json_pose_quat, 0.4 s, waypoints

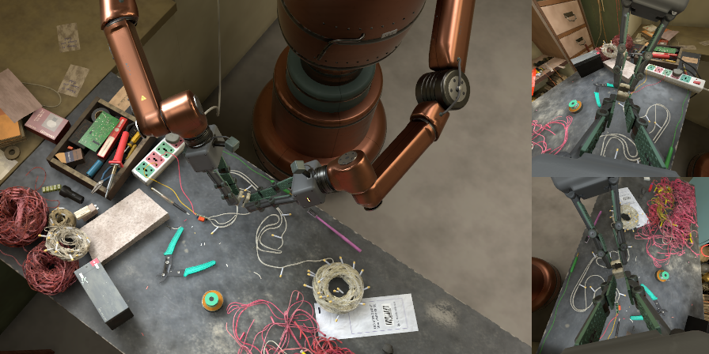R 581 -415 185, 42 32 -85, 89 -31 33, 20. L 604 -362 171, -8 -83 -55, -90 30 -32, 20. Camera 1213 -481 1686, -40 9 -91, 17 99 3
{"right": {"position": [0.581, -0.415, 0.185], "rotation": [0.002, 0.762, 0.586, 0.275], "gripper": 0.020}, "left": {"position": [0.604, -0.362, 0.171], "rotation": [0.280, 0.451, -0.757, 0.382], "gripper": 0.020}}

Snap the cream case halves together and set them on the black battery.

{"right": {"position": [0.585, -0.404, 0.182], "rotation": [0.002, 0.762, 0.587, 0.275], "gripper": 0.000}, "left": {"position": [0.600, -0.371, 0.174], "gripper": 0.000}}
